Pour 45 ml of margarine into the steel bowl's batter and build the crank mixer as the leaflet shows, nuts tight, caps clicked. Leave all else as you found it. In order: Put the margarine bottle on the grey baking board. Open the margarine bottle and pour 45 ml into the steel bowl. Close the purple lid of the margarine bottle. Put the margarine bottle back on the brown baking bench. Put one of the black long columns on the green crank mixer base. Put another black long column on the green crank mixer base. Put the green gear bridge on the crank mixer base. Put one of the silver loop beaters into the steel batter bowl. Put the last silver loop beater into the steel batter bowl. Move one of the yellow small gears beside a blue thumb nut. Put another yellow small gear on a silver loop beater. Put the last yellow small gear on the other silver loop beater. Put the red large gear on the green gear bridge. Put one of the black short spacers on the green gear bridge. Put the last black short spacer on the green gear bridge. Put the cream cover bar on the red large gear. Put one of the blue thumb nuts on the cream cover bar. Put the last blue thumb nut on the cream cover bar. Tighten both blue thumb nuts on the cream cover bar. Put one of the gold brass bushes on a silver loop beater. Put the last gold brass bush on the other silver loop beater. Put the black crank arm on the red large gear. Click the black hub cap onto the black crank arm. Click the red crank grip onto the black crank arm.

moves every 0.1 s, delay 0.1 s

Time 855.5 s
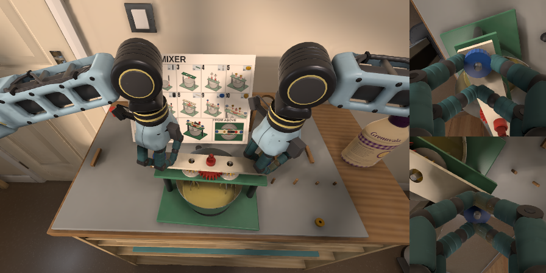C550 R530590307500600500590500544000t519492628i519503627m481503627r481493628e603535281 L474590311501600500539500592020t519518630i519482631m481496625r481504625e401549292 E500550

Rt499506499i500491496m500492497r500512495
Rt499504499i500495497m500495498r500510496
Rt499502500i500498499m500499500r500506498
Rt499500500i500501500m500501501r500504499
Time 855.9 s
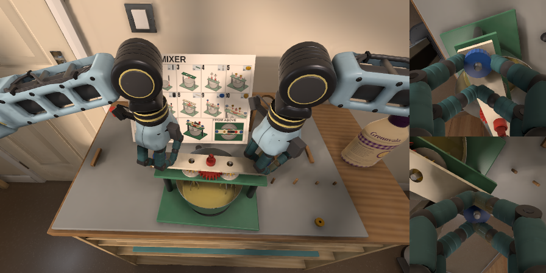C550 R530590307500600500590500544000t519491629i519502628m481503627r481492629e603536282 L474590311501600500539500592020t519518630i519482631m481496625r481504625e401549292 E500550

Rt500499501i500502501m500503502r500502500
Rt500498501i500504502m500504502r500501500
Rm500505502r500501500
R502501498t499498500i500505502m500506502r500501500
